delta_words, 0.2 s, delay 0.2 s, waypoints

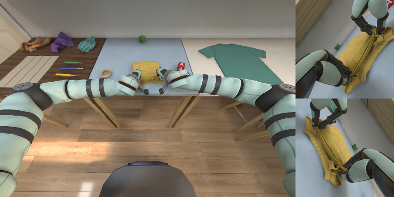R 72 432 420, 1 93 38, -47 -33 82, 0, tips 15 37 104, 14 49 104, 4 41 105. L -53 430 404, 1 93 38, -15 38 -91, 0, tips 9 -34 104, 18 -41 105, 3 -46 105. Base. Head 0 40. Camera 449, 0 84 54, 100 0 0

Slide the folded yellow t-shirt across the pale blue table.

R down 1 near 15 ccw 2t501527485i503483493m501492496 L down 1 near 11 cw 2t507471485i497519490m501510495 B500500500 E500500
